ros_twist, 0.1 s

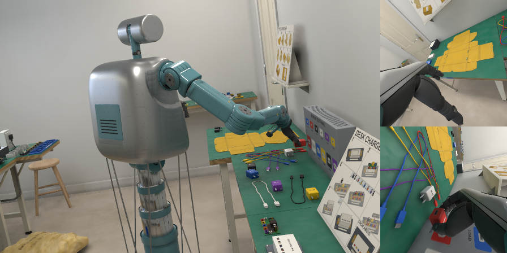R 537 -430 883, 42 -39 -82, 70 71 2, 30, tips 16 22 124, 24 67 126, 7 67 125. L 375 165 1015, 0 0 -100, -100 0 0, 96, tips 15 12 123, 21 -106 124, 4 -106 125. Base. Camera -1151 -1555 1424, 67 72 -20, 70 -69 -15

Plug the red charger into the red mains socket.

right_twist: {linear: {x: 0.006, y: -0.008, z: -0.002}, angular: {x: 0.00, y: 0.00, z: 0.00}}
right_gripper: {position: 0.015}
right_thumb: {thumb_x: 0.000, thumb_y: 0.000, thumb_z: 0.000}
right_index: {index_x: 0.000, index_y: 0.000, index_z: 0.000}
right_middle: {middle_x: 0.000, middle_y: 0.000, middle_z: 0.000}
left_twist: {linear: {x: 0.000, y: 0.000, z: 0.000}, angular: {x: 0.00, y: 0.00, z: 0.00}}
left_gripper: {position: 0.096}
left_thumb: {thumb_x: 0.000, thumb_y: 0.000, thumb_z: 0.000}
left_index: {index_x: 0.000, index_y: 0.000, index_z: 0.000}
left_middle: {middle_x: 0.000, middle_y: 0.000, middle_z: 0.000}
cmd_vel: {linear: {x: 0.000, y: 0.000}, angular: {z: 0.00}}
